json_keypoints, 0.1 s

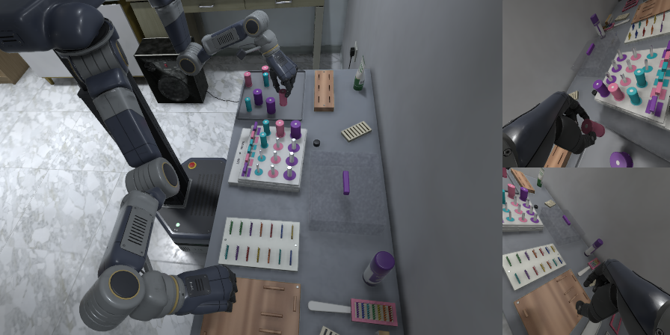R 372 -632 247, 0 0 -100, 92 40 0, 17, tips 15 24 124, 15 69 126, 6 44 74, -10 40 66, -21 39 60. L 470 58 137, 0 0 -100, -77 64 0, 12, tips 15 -27 124, 15 -64 125, 7 -44 65, -10 -41 58, -21 -39 53. Base. Camera 529 -756 881, -15 55 -82, 99 9 -12
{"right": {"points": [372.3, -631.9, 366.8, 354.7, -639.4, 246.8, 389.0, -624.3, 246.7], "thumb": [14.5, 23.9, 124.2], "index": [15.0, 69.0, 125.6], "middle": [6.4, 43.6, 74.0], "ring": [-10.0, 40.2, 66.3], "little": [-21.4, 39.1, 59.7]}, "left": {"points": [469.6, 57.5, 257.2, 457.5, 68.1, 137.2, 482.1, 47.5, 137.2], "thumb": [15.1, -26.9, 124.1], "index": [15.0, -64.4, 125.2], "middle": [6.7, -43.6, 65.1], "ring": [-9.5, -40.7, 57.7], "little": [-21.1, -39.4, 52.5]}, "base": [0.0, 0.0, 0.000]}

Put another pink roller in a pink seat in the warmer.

{"right": {"points": [372.1, -632.1, 366.6, 354.6, -639.5, 246.7, 388.8, -624.5, 246.6], "thumb": [14.6, 24.0, 124.2], "index": [14.8, 69.3, 125.6], "middle": [6.3, 43.8, 73.1], "ring": [-10.0, 40.2, 66.5], "little": [-21.3, 39.2, 59.7]}, "left": {"points": [466.1, 9.9, 275.6, 458.8, 16.3, 155.6, 474.1, 3.4, 155.6], "thumb": [16.8, -42.9, 119.9], "index": [17.0, -50.1, 120.7], "middle": [6.7, -44.6, 63.1], "ring": [-10.5, -41.7, 56.7], "little": [-21.1, -40.2, 51.6]}}
